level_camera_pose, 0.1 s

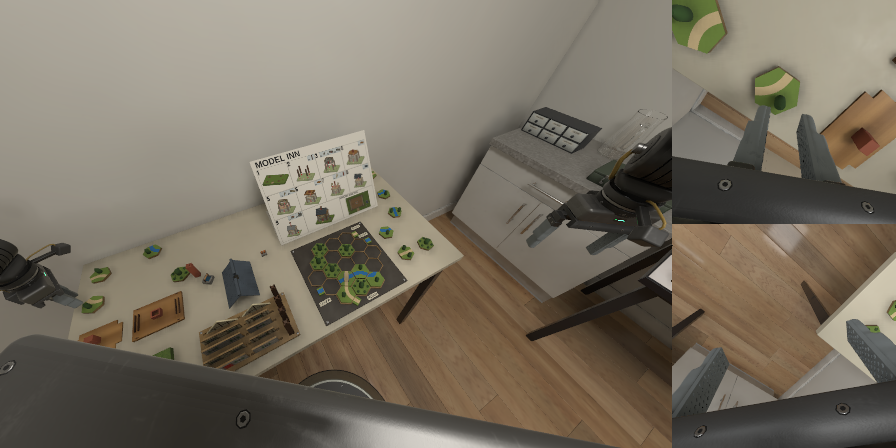R 484 393 272, 0 100 0, -99 0 16, 110. L -718 601 234, 0 100 0, 80 0 -59, 27. Base. Head 9 50. Camera 672, 0 77 64, 100 0 0
R621598318500600500401500516110 L321650309500600500580500441027 B500500500 E500500

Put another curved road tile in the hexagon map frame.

L320651309500600500580500441027 E499500
